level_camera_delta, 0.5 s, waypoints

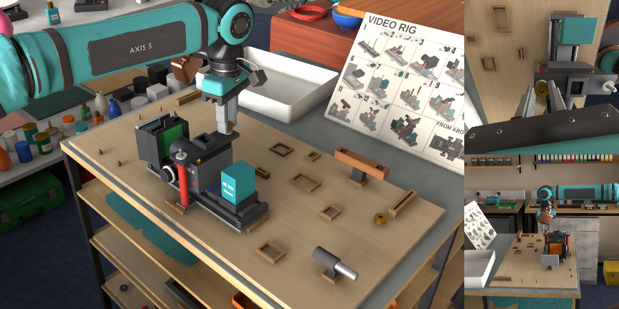R -16 503 845, 0 100 0, -52 0 -85, 25. Base. Camera 665, -1 57 82, 100 1 0

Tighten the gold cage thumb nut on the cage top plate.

R500500500500644500475
